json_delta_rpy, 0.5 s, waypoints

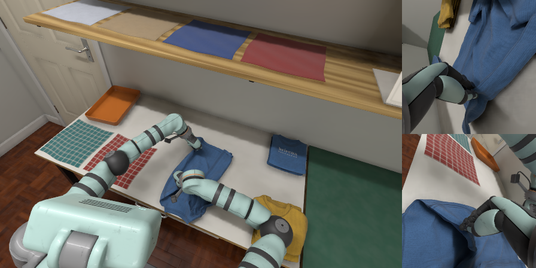R 497 41 851, 1 0 -100, 61 79 0, 0, tips 11 41 103, 17 35 103, 3 43 107. L 716 58 842, 34 0 -94, 16 99 6, 0, tips 13 -35 104, 19 -42 105, 4 -37 104. Base. Camera 127 -168 1641, 64 22 -74, 38 -92 5

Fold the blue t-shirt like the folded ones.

{"right": {"position": {"x": -1.5, "y": -3.7, "z": 16.1}, "grip": 0.01, "thumb": {"thumb_x": 7.5, "thumb_y": 32.8, "thumb_z": -23.4}, "index": {"index_x": -3.3, "index_y": -20.7, "index_z": -14.5}, "middle": {"middle_x": 2.0, "middle_y": -17.0, "middle_z": -10.6}}, "left": {"position": {"x": -0.7, "y": -4.8, "z": 8.0}, "grip": 0.01, "thumb": {"thumb_x": 6.2, "thumb_y": -37.8, "thumb_z": -25.6}, "index": {"index_x": -5.2, "index_y": 27.5, "index_z": -17.3}, "middle": {"middle_x": 1.4, "middle_y": 11.7, "middle_z": -7.9}}}
